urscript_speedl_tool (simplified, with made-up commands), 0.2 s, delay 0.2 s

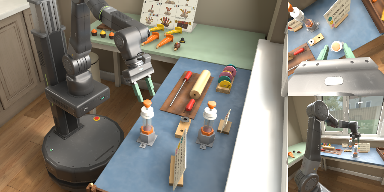R 9 629 873, 32 88 -34, -74 1 -67, 50. Camera 852, 0 58 81, 100 0 0

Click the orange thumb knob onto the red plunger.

speedl(in_tool([-0.073, 0.001, -0.156, 0.00, 0.00, 0.00]), a=5)
rq_move(140)
